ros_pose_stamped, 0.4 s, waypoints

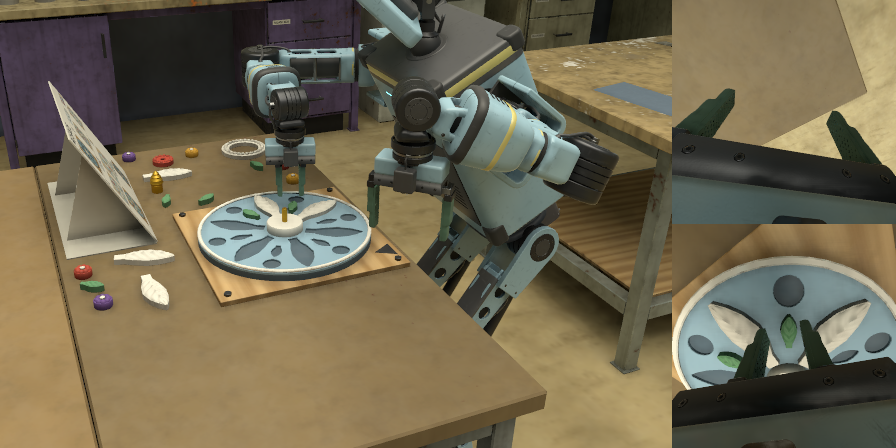R 423 -53 72, 0 0 -100, -95 31 0, 38. L 422 497 242, 0 0 -100, -69 72 0, 110. Base. Camera 1000 1500 835, -36 -81 -46, -92 40 1
right_pose: {position: {x: 0.4230, y: -0.0531, z: 0.0723}, orientation: {x: 0.586, y: -0.810, z: 0.002, w: 0.000}}
right_gripper: {position: 0.0377}
left_pose: {position: {x: 0.4221, y: 0.4966, z: 0.2423}, orientation: {x: -0.373, y: 0.928, z: 0.001, w: 0.000}}
left_gripper: {position: 0.1100}
base: {forward: 0.0000, left: 0.0000, turn_left: 0.000}

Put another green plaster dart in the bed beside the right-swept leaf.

right_pose: {position: {x: 0.4150, y: -0.2102, z: 0.0853}, orientation: {x: 0.689, y: -0.725, z: 0.000, w: 0.002}}
right_gripper: {position: 0.0387}
left_pose: {position: {x: 0.4219, y: 0.4960, z: 0.2429}, orientation: {x: -0.373, y: 0.928, z: 0.002, w: 0.000}}
